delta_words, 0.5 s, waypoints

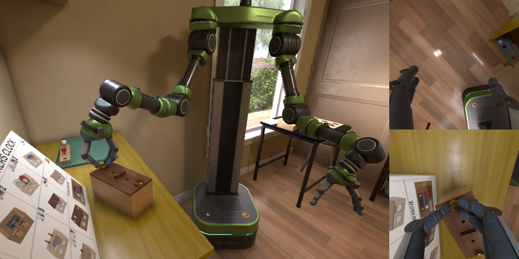R -301 323 542, 0 100 0, 75 0 66, 13, tips 0 -16 145, 12 15 146, -12 15 146. L 547 491 554, -5 97 -23, -97 0 24, 126, tips 0 75 145, 12 -74 147, -12 -74 147. Base. Camera 1258, 1 34 94, 100 -3 0

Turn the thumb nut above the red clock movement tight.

R right 1 down 5 away 1 cw 63 open 1t500500500i500501501m500500500 L right 0 B500500500
